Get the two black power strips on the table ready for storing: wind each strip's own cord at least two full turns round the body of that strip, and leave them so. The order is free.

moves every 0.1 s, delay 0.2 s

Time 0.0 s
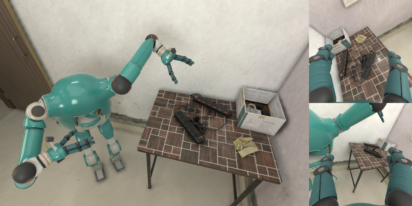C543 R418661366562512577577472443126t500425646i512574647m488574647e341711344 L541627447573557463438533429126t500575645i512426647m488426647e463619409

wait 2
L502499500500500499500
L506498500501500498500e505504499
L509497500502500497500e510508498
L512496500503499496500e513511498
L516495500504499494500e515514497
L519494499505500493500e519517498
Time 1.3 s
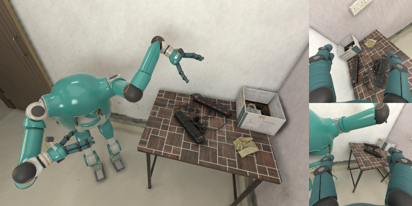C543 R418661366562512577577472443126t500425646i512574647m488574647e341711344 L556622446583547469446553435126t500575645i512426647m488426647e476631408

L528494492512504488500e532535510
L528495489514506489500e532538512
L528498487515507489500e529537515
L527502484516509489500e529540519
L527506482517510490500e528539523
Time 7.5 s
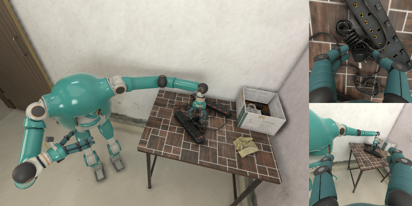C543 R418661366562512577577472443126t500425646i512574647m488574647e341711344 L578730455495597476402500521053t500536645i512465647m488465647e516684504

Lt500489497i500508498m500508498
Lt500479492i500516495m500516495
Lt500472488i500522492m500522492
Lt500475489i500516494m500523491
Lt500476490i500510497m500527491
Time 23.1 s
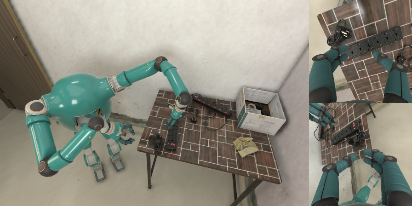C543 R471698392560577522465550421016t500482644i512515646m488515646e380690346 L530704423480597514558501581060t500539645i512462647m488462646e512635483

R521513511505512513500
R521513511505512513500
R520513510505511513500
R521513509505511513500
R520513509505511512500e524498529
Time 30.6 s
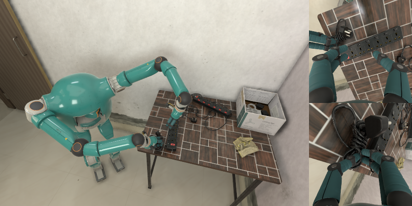C543 R508733402550578538571438534001t500491645i512510646m488510646e405692372 L530704423480597514558501581060t500539645i512462647m488462646e512635483

Rm500486493
Ri500486493
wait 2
R500494500
R499488500
R499484499
R498483499500501500500
R496480500500503500500e496490490
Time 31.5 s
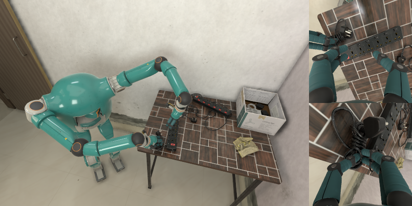C543 R508731402549578538571439534001t500491644i512510645m488510645e405691371 L530704423480597514558501581060t500539645i512462647m488462646e512635483

R494477501500506500500
R492475503501508500500
R490474504501509500500
R490473503500510500500
R491473503500510500500
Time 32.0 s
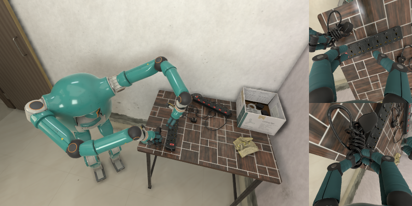C543 R506720402552578534574438528001t500491644i512510645m488510645e403687366 L530704423480597514558501581060t500539645i512462647m488462646e512635483

R491473503500509500500
R490473504500509500500
R490473503501510500500
R491473504501510500500
R491473503500510500500e500481497
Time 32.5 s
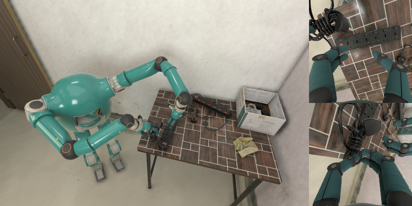C543 R501706404558578523578438514001t500491644i512510645m488510645e401680361 L530704423480597514558501581060t500539645i512462647m488462646e512635483

R491474503500509500500e501480498
R494484502500505500500
hold
hold
hold
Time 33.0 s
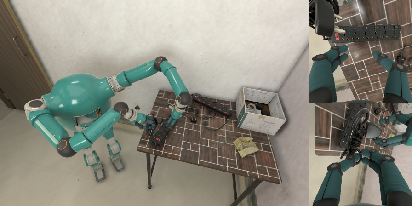C543 R496693405561578514579438501001t500491644i512510645m488510645e401672360 L530704423480597514558501581060t500539645i512462647m488462646e512635483

R499499500500500500500
hold
hold
hold
hold
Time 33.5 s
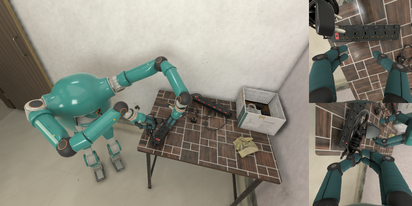C543 R496693405561578514579438500001t500491644i512510645m488510645e401672360 L530704423480597514558501581060t500539645i512462647m488462646e512635483

hold
R500506500 L501502504500508500500t500506500i500494500m500494500
R500513500 L501504508500516500500t500514500i500486500m500486500
R500516501 L501505510500518500500t500514500i500486500m500486500
R500514500 L502505510500518500500
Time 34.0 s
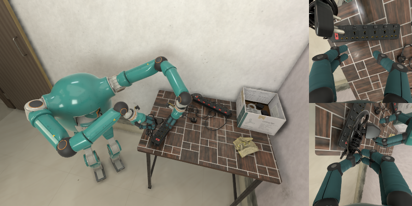C543 R496694405561578514579438501001t500491644i512510645m488510645e401673360 L530704424481597514562501579062t500540645i512461647m488461646e512635483

R500508500 L502505510500518500500t500504500
L501505510501519500500
L501505510501519499500
L501505510500518500500
L501505510500518500500
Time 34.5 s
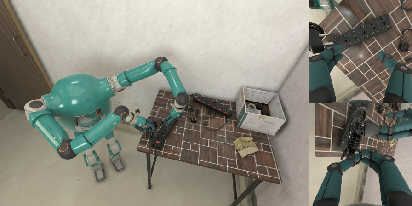C543 R496700405561578514579438501001t500491644i512510645m488510645e400677359 L531707429487597520585501552089t500554645i512448647m488447646e513637486

L501505510499518500500
L500506509497516500500
L499507509494515501500
L498508508491514501500
L497509506488512501500
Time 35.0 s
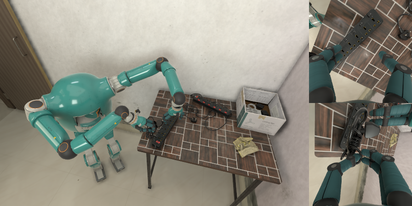C543 R496700405561578514579438501001t500491644i512510645m488510645e400677359 L532710435494598521598501521089t500554645i512448647m488447646e514642493

L496509506486511502500
L495509506486511503500
L495509506486511503500e493534527
L496510505486511502500
L496510506486511502500
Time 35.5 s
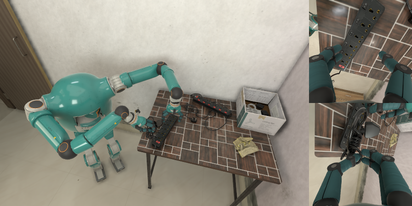C543 R496700405561578514579438501001t500491644i512510645m488510645e400677359 L530715438494600500600506496089t500554645i512448647m488447646e514661510

L496510506486511503500
L496510506486511503500
L496510505486511502500
L496510505486511502500
L496510506486512503500
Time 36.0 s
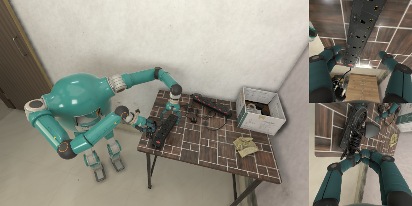C543 R496700405561578514579438501001t500491644i512510645m488510645e400677359 L528720441486596475596507473089t500554645i512448647m488447646e508679523

L497510505485512502500
L497509504486510502500
L498506503492506501500
hold
hold
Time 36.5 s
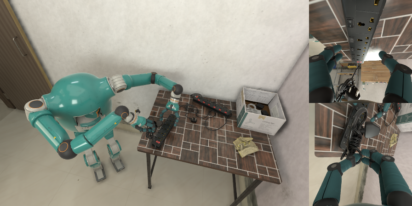C543 R496700405561578514579438501001t500491644i512510645m488510645e400677359 L526725443474585454588500452089t500554645i512448647m488447646e500694529

hold
L497508494
L493516487500500501500
L492518485
L493517487501500500500
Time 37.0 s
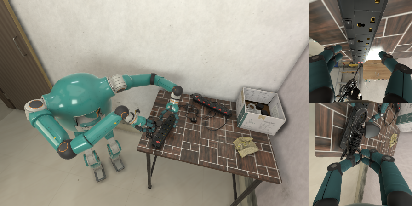C543 R496700405561578514579438501001t500491644i512510645m488510645e400677359 L525727443474584453587499450089t500554645i512447647m488447646e499696529

L494515489
L496512492
L497511493e501502498
L497510495e501501499
L498506497e500502499
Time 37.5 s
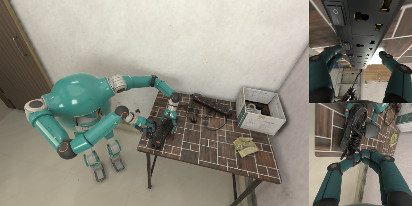C543 R496700405561578514579438501001t500491644i512510645m488510645e400677359 L521737435473584453587501450089t500554645i512448647m488447646e500699526

L499503499e500501499
Le499501501
hold
hold
Lt500492500i500506500m500505500
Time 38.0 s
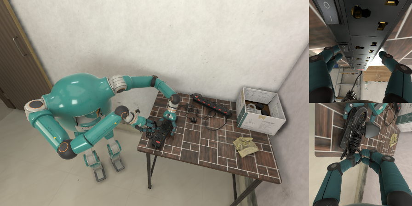C543 R496700405561578514579438501001t500491644i512510645m488510645e400677359 L521738434472584454587501450090t500554645i512447646m488447646e501698526

hold
Lm500505500
Lt500499500i500507501m500505500
Li500507501m500505500
Lm500505500
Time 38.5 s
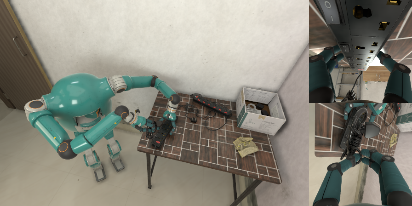C543 R496700405561578514579438501001t500491644i512510645m488510645e400677359 L520738434472584454587501450079t500547645i512448646m488452646e501699526

Lt500499500m500505500
Lt500498500m500505500
Lt500497500m500505500
Lt500497500i500502501m500505500
Lt500497500m500500501
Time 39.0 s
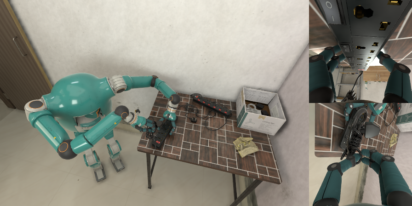C543 R496700405561578514579438501001t500491644i512510645m488510645e400677359 L520738434472584454587502450075t500546645i512449646m488458646e501699526

Lt500496500m500499500
Lt500495500i500501501
hold
Lt500491499i500509501m500508499
Lt500481497i500519500m500518498
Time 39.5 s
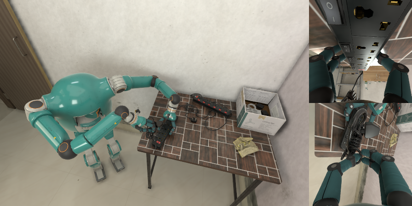C543 R496700405561578514579438501001t500491644i512510645m488510645e400677359 L520738434472584454587501450072t500542645i512448646m488459647e501698526

Lt500471492i500528498m500526495
Lt500473493i500526498m500526495
L501503500499500499500t500470491i500520498m500533493
hold
hold
R503500503504502495500
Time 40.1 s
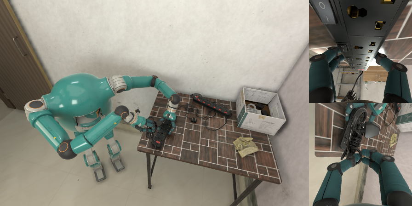C543 R496700405561578514579438501001t500491644i512510645m488510645e400677359 L520738434472584454587502450062t500537645i512457646m488458647e501699526

R507502507508503491500
R508502508509503489500
R509502509509503489500
R509502509509503489500
R509502509509504488500
